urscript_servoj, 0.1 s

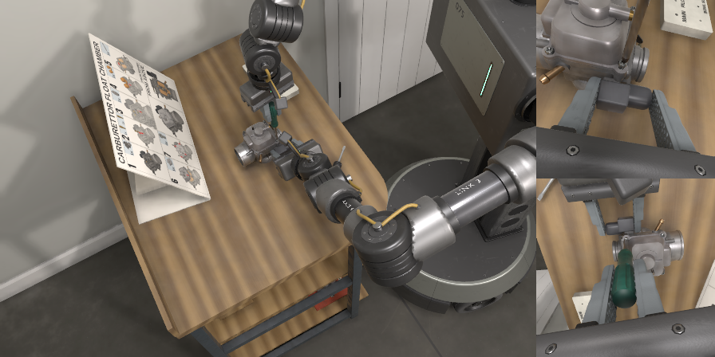R joints 125 6 -129 97 -52 31 -113, 536 -100 977, 0 0 -100, 93 36 0, 18. L joints 85 17 -119 100 -6 -10 -94, 523 -86 834, 20 -79 -58, -97 -24 0, 50. Torso joints 672. Base. Camera 623 654 1989, -3 -50 -86, -96 26 -12
servoj([2.1830, 0.1134, -2.2562, 1.6853, -0.9031, 0.5400, -1.9686]) # right
rq_move(214) # right
servoj([1.4900, 0.2906, -2.0683, 1.7374, -0.0967, -0.1701, -1.6454]) # left
rq_move(138) # left
set_torso([0.672])
set_base([0.000, 0.000, 0.0000])

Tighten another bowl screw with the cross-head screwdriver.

servoj([2.1924, 0.1161, -2.2521, 1.6860, -0.9064, 0.5486, -1.9695]) # right
rq_move(236) # right
servoj([1.4907, 0.2907, -2.0685, 1.7399, -0.0962, -0.1737, -1.6475]) # left
rq_move(160) # left
set_base([0.000, 0.000, 0.0001])
